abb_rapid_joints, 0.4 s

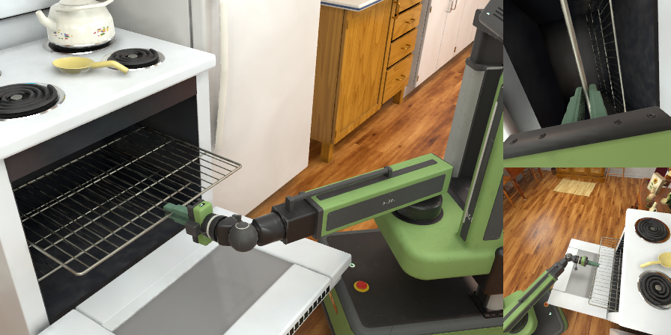R joints -20 67 -82 -65 -4, 780 17 601, 69 -71 -13, -9 9 -99, 12. Torso joints 135. Camera 736 1192 1451, -13 -84 -52, -99 15 1
MoveAbsJ [-19.7,66.6,-81.7,-65.5,-3.5], vmax, fine, tool0;
g_MoveTo 11.5;
Set_torso [135.4];

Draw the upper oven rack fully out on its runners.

MoveAbsJ [-25.0,44.5,-81.5,-70.4,-2.8], vmax, fine, tool0;
g_MoveTo 6.7;
